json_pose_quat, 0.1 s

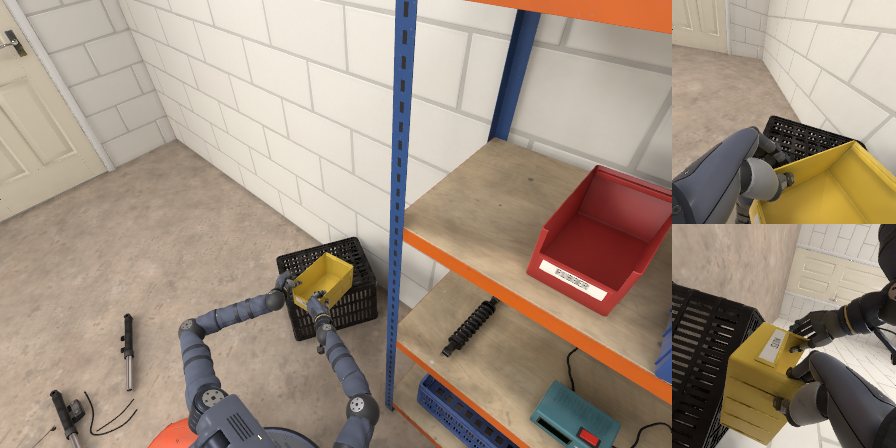R 619 339 421, 86 32 -41, -32 95 7, 0, tips 16 39 124, 23 51 125, 3 51 126, -13 51 121, -27 49 109. L 605 485 424, 75 -9 -66, -5 -100 8, 0, tips 15 -40 124, 21 -52 125, 4 -52 125, -13 -50 122, -27 -50 109. Camera 109 -393 1707, 46 55 -70, 71 -70 -8
{"right": {"position": [0.619, 0.339, 0.421], "rotation": [0.532, -0.116, 0.831, 0.115], "gripper": 0.000, "thumb": [0.016, 0.039, 0.124], "index": [0.023, 0.051, 0.125], "middle": [0.003, 0.051, 0.126], "ring": [-0.013, 0.051, 0.121], "little": [-0.027, 0.049, 0.109]}, "left": {"position": [0.605, 0.485, 0.424], "rotation": [0.046, 0.910, -0.006, 0.413], "gripper": 0.000, "thumb": [0.015, -0.040, 0.124], "index": [0.021, -0.052, 0.125], "middle": [0.004, -0.052, 0.125], "ring": [-0.013, -0.050, 0.122], "little": [-0.027, -0.050, 0.109]}}

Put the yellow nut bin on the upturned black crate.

{"right": {"position": [0.627, 0.340, 0.409], "rotation": [0.545, -0.134, 0.818, 0.129], "thumb": [0.015, 0.066, 0.112], "index": [0.020, 0.041, 0.121], "middle": [0.004, 0.042, 0.121], "ring": [-0.011, 0.044, 0.118]}, "left": {"position": [0.605, 0.486, 0.413], "rotation": [0.037, 0.901, 0.008, 0.433], "thumb": [0.019, -0.069, 0.110], "index": [0.019, -0.033, 0.115], "middle": [0.004, -0.046, 0.123], "ring": [-0.012, -0.049, 0.121]}}
